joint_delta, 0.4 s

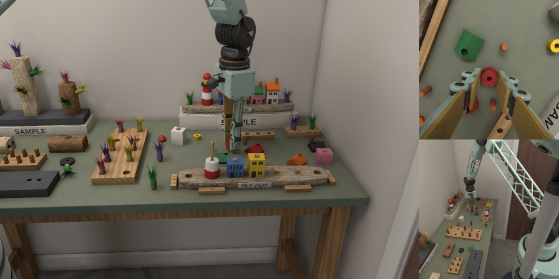R joints -1 49 100 1 30 -152, 829 13 40, 0 1 -100, 46 89 1, 32. Torso joints 144. Base. Camera 55 -567 544, 67 58 -46, 66 -76 -1

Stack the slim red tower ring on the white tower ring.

R513427561497511513468 B500500500
